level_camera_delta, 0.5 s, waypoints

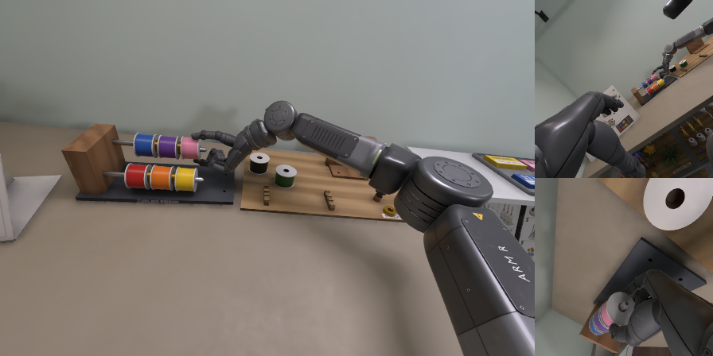R -134 288 485, -100 1 4, 1 100 0, 33, tips 15 14 124, 15 79 125, 6 45 62, -10 43 56, -22 42 51. L -323 107 -180, 2 87 50, -3 50 -87, 96, tips 15 12 123, 21 -106 124, 4 -106 125, -13 -107 122, -28 -104 102. Base. Head -24 20. Camera 1173, 8 59 81, 99 -13 0

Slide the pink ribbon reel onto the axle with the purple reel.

R500500500500500500506t500495500i500503500m500500500r500499501l501499501 L500500500500500500500 B500500500
